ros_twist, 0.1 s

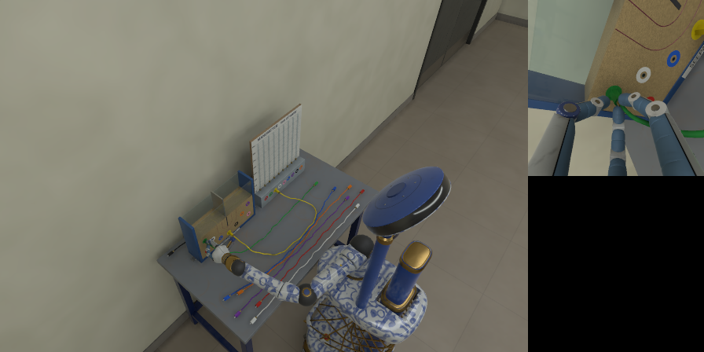R 672 410 157, 95 -7 -30, -29 10 -95, 12, tips 0 -19 147, 16 3 147, -2 6 145. Base. Camera -270 985 1768, 47 -50 -72, -75 -66 -3

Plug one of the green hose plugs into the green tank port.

twist: {linear: {x: 0.000, y: 0.000, z: 0.000}, angular: {x: 0.00, y: 0.00, z: 0.00}}
gripper: {position: 0.000}
thumb: {thumb_x: 0.000, thumb_y: 0.000, thumb_z: 0.000}
index: {index_x: 0.000, index_y: 0.000, index_z: 0.000}
middle: {middle_x: 0.000, middle_y: 0.000, middle_z: 0.000}
cmd_vel: {linear: {x: 0.000, y: 0.000}, angular: {z: 0.00}}
